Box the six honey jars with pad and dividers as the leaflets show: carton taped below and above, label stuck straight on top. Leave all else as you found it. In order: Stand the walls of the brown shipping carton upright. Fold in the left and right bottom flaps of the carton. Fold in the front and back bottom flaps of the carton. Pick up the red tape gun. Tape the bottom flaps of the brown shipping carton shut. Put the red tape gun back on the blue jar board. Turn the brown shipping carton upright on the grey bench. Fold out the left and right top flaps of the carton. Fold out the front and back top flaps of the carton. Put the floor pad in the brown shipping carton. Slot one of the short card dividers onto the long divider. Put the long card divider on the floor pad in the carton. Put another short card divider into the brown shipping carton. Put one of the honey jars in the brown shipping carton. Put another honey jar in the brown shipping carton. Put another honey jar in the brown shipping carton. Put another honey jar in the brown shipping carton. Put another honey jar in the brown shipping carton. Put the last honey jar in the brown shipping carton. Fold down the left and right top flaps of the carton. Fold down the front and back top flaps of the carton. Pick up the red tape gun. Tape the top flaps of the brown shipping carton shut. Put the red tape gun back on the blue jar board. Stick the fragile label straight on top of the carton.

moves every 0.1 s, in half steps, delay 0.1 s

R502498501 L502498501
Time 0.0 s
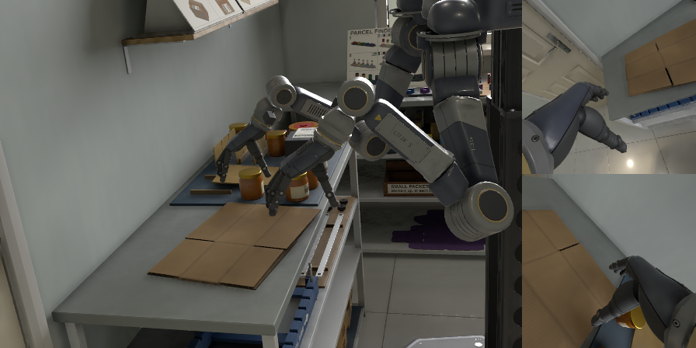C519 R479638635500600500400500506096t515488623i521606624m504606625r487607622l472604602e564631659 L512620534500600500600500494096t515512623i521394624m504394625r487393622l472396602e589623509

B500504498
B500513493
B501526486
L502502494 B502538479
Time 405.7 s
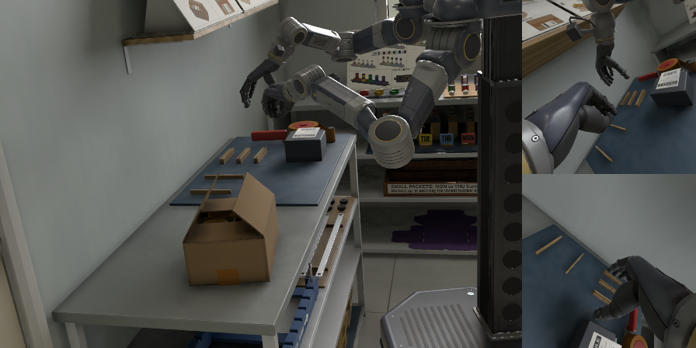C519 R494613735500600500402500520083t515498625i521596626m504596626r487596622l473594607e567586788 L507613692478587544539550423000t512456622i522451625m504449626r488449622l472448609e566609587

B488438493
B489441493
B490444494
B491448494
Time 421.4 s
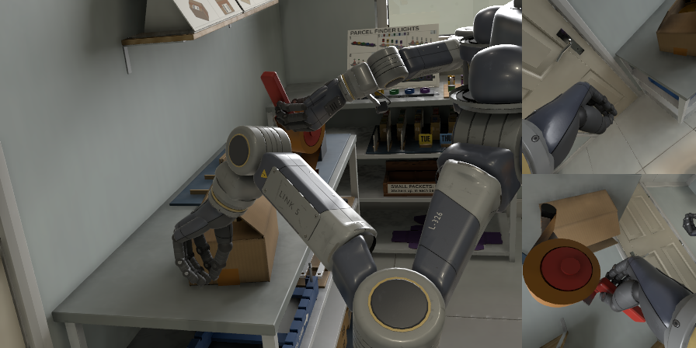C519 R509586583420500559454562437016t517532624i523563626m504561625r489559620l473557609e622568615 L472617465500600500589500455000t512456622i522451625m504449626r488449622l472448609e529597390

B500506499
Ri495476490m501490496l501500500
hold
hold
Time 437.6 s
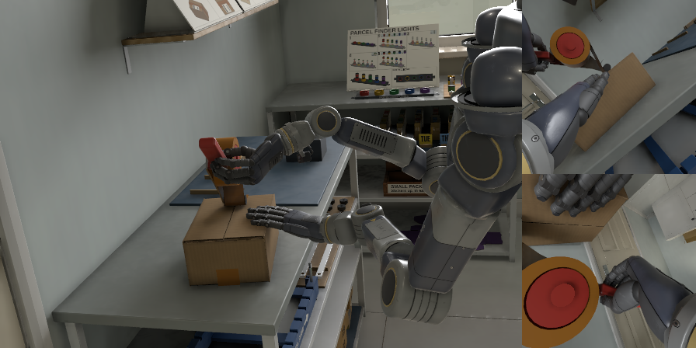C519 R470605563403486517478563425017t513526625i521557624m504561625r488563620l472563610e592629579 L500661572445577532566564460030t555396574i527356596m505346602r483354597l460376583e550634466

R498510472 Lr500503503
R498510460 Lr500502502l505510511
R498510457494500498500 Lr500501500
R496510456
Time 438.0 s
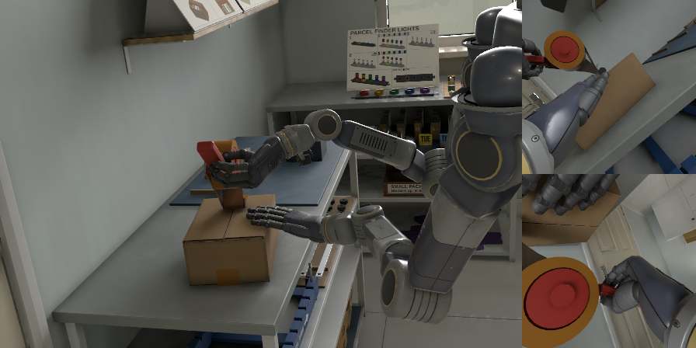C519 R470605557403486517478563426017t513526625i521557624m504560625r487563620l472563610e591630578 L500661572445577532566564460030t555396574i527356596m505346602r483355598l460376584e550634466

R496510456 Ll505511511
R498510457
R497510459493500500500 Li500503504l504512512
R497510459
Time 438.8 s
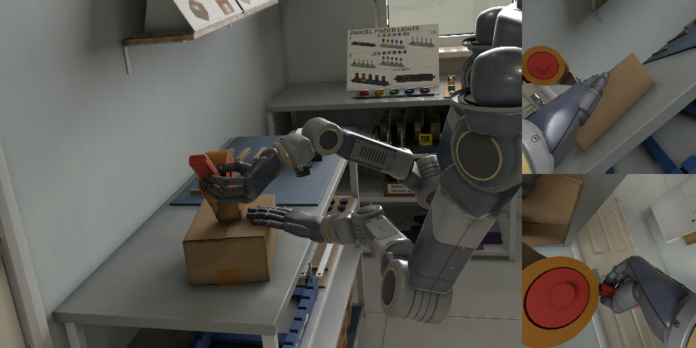C519 R468606539402486517478564427017t513526625i521557624m504561625r487563620l472563610e585631572 L500660572445577532566564460030t555396574i527357597m505346602r483356597l460377585e550634466

R498510457494500498500m500496499 Li500503502
R497510459 Li500504503
R497508459 Li500504504
R497508459493502500500 Li500503503
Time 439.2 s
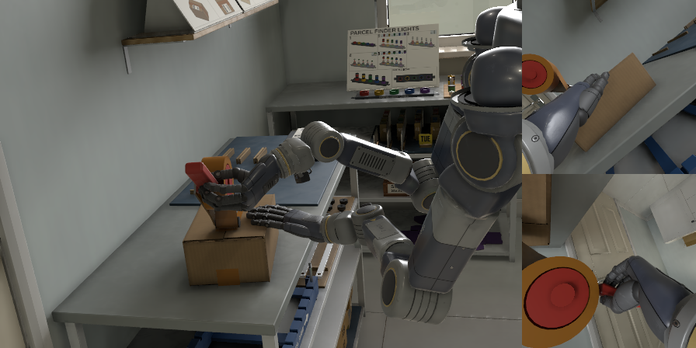C519 R467606530402486517478565427018t513526625i521557624m504561625r487563620l472563610e581632568 L500660571445577532566564460029t555396574i527358597m505346602r483355597l460377585e550634466

R497510459
R497510459
R497508459496500499500
R497512469506498495500 Li500502503
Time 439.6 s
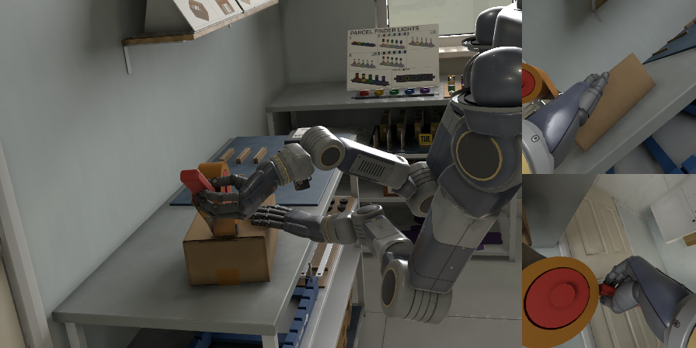C519 R466606521403486517477565428017t513526625i521557624m504561625r487563620l472563610e578632564 L500660571445577532566564460029t555396574i527358597m505346602r483355597l460377585e550634466

R500518483520498489500
R502518489527498485500i499493497m500495498 Li500503504
R501518491530500484500i499491497 Li500503503
R500520493532500485500i499489496m500494498r501493497l496495499 Li500502503l505513511
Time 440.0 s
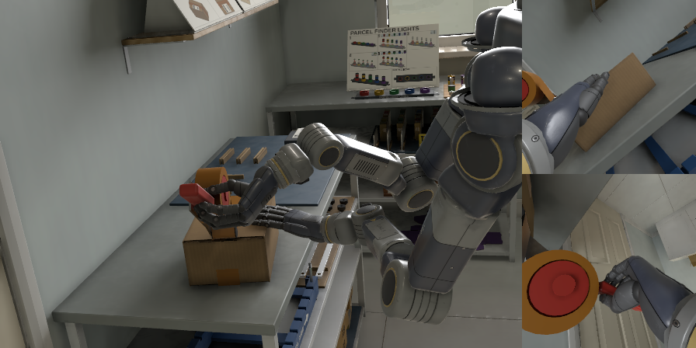C519 R466608516401491513485580442017t516529624i521559625m503561626r487562620l472561610e571628565 L500660571445577532566564460029t555396574i527357597m505346602r483355597l460377585e550634466

R500520493531500487500t513542478
R500518493527500489500i499486495l498496499 Li500501502
R500518490528500490500 Ll505513512
R500516490528502490500t510540479i499484494m501492497l500496499 Li500503503
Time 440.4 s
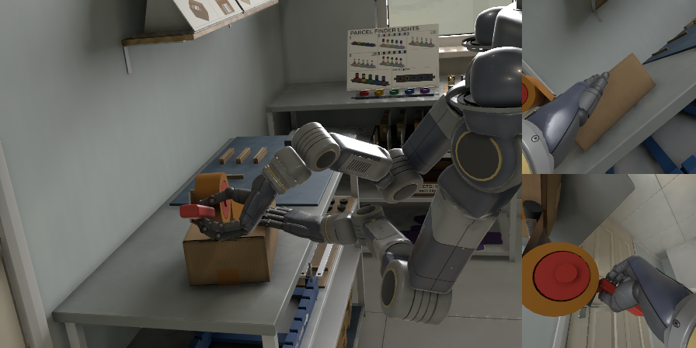C519 R466613514401497512493593464016t520531624i521562626m503562626r488561619l470559609e563623565 L500660572445577532565564460030t555396574i527356597m505346602r483355597l460377584e550634466

R501514488528500490500t508539480i499482494 Li499504505
R500516486527500492500 Li499503504
R499520480525500495500t505537481i499480493r500496499l501498499 Li499503503l504514513
R500522476522500496500t504536481i499478492m500491496l502498499 Li499505505
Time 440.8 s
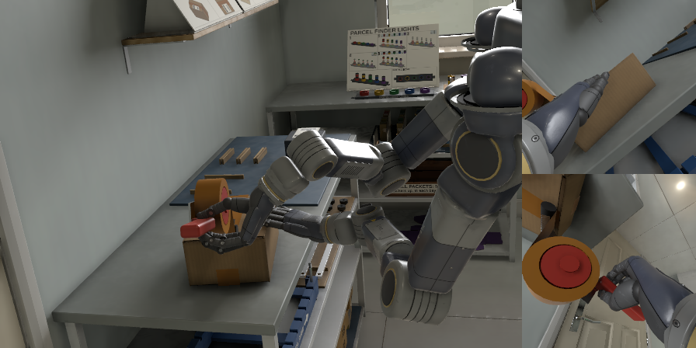C519 R466617510401501512500599487015t522534624i520565626m504562626r488560619l470557609e556618562 L500660572445577532565564460030t555396574i527356597m505346602r483355597l460377585e550634466

R499526470521500497500 Li500506506
R497526469520500499500t502535481r501496498l502498499 Li500501501l505512511
R499526470520500499500
R499526473521500497500t501534482i501477491l502498499 Li500501499l505511510
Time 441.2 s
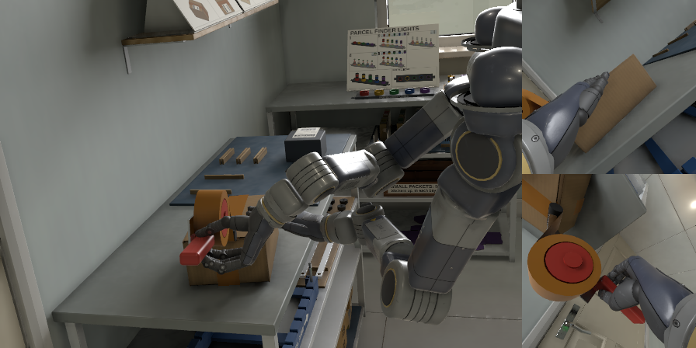C519 R465623503401501512502600505014t522535623i519565626m503562626r488559619l472556608e551615556 L500660572444576533565564460029t555396574i526357598m505346602r483355597l460378587e550634466

R498526474521500497500 Li500501499l505511510
R499530480518500498500t497532482i501472489m502491495r500502502l500502501 Li500501499
R500532486517500500500t488528485i502472490m501496498 Li500501499
R500536490517500500500t485527485i502468488m501498499 Li500501499l504510510
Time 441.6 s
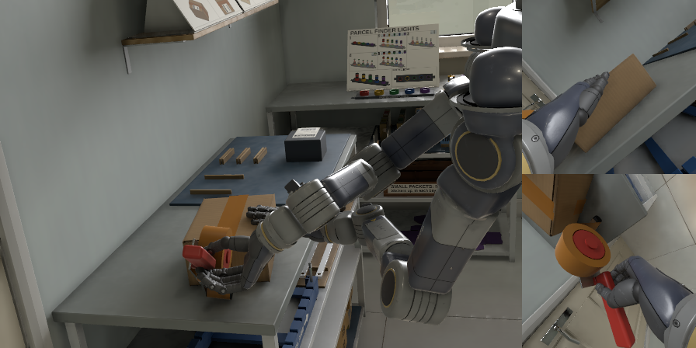C519 R464630498401501513503598520006t533542620i517568626m504556623r488558619l473556608e548613549 L500660572444576533565564460030t555396574i527357598m505346602r483355597l460378586e550634466

R500538493517500497500t484527485i503470489r500500501 Li500501498
R502538494517500497500t483528484i500472490r500499500 Li500504502
R502538494518498498500t482530484i496474491m500495498 Li500501498l504511510
R502526497513498499500t485531484i494471489m500489495r500497499 Li501500497l504511510
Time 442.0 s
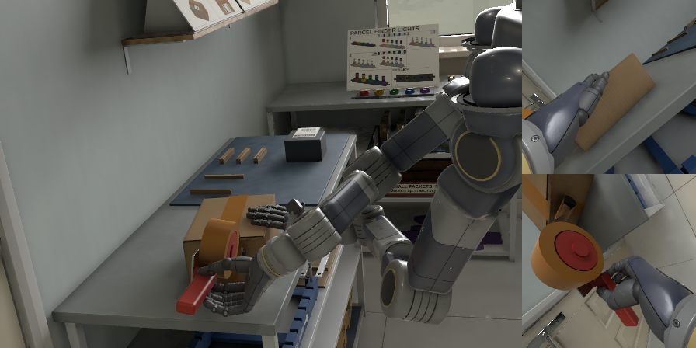C519 R464639496401501513505595532013t526538622i523569627m504563626r488559620l472556608e548614545 L500660571444577532565564460029t555396574i527358597m505347602r483355597l460377585e550634466

R502508501506500499500t488529484i499469488r500498500 Li501499497l504511511
R502498501t486528485r500498500
Rt485530484i495472490r500496499 Li500499501
R502498501503500499500i491475491r501494498l503499500 Li499500503l504513512
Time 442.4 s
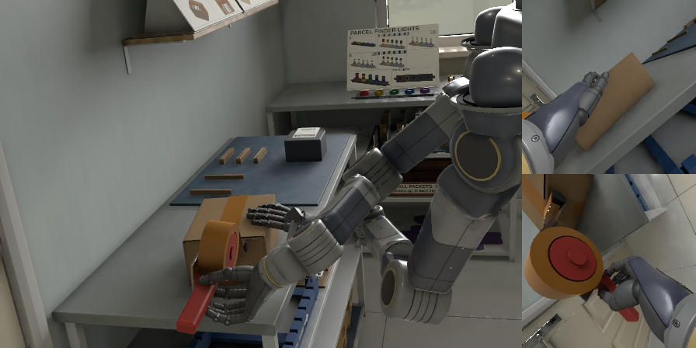C519 R464641496401501512505594535015t522533623i529565626m503562626r488560621l472558609e548614543 L500661571445577532566564460030t555396574i528357593m505347602r483355597l460376584e550634466

Rt489536482i492479492m502489495l505498499
Rt491534482i496476490l504498499 Li499502504
Ri498473489l500501500 Li500501502l504513512
hold
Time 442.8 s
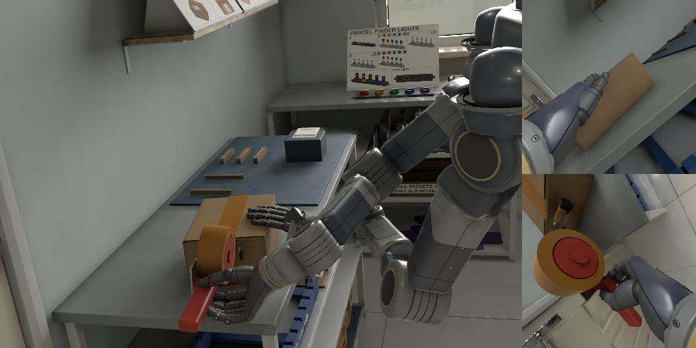C519 R464641496401501512505593535015t519535623i521567627m504562626r488558621l475557608e548614543 L500661571445577532566564460030t555396574i527356596m505347602r483355597l460377584e550634466

R501498503503500499500l498502501
Ll504513513
R501504506510494490500i501471489l499500500
R502512508519486476500
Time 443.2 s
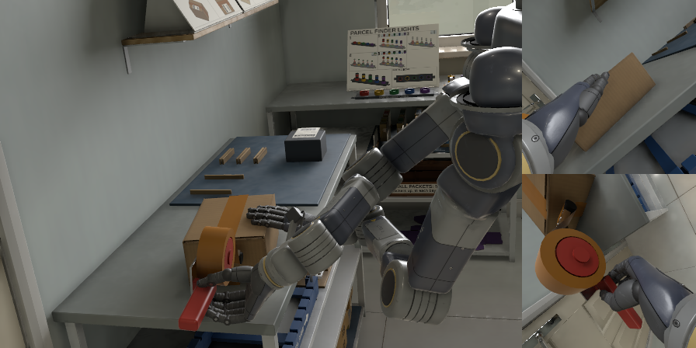C519 R464642496401502512506593536015t519535623i520567626m504562626r488558621l473559609e548614543 L500661571445577532565564460030t555396574i527356596m505347602r483355597l460376584e550634466

R500510514517486478500t490533483i497473489l500499500
R501504516t494536482i490481492r500493497l502497499
R504500519i492486494m500491496
R504498519t501538483i497481493
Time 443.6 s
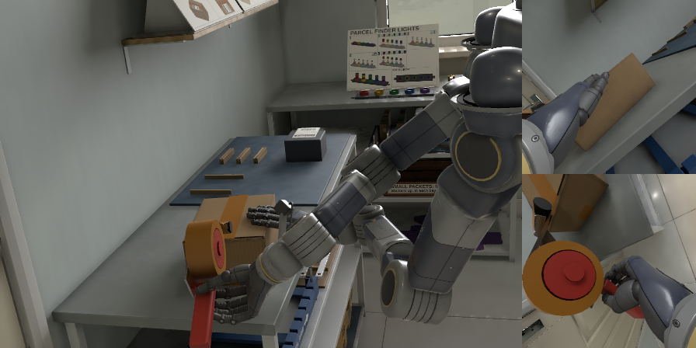C519 R464644498401513505514588545016t511531623i522563626m505561625r488560621l473559609e547613545 L500660571444577532565564459030t555396574i527356596m505347602r483355597l460377585e550634466

R503498514t500536483i499477491m500489496r501495498l500499500
hold
R501498488502500501500t499535483i497474490m500488495l499500500 Li500501502
R499498473
